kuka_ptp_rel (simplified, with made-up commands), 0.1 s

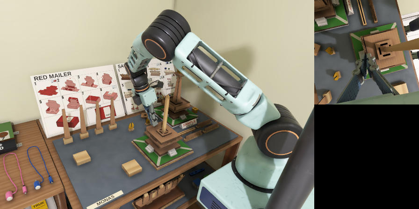R joints -44 54 -49 95 24 56 80, 521 13 126, -11 -31 -94, -99 0 12, 3. Torso joints 423. Base. Camera -141 525 674, 69 -55 -48, -59 -81 8

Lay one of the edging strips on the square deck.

PTP_REL {A1 -1.10, A2 -0.56, A3 -0.34, A4 1.96, A5 0.35, A6 -2.60, A7 0.40}
GRIP(0.0)
